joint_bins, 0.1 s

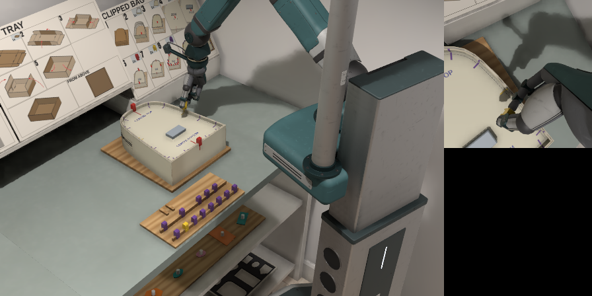R joints -15 42 102 35 74, 539 163 933, -29 52 -80, 41 -69 -60, 7, tips 22 19 125, 20 41 115, 5 40 64. Torso joints 717. Base. Camera -830 993 1979, 65 -46 -60, -57 -82 1

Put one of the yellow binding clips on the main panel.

130 132 125 126 130 0 128 128 128 128 128 128 128 128 128 128 128 128 128
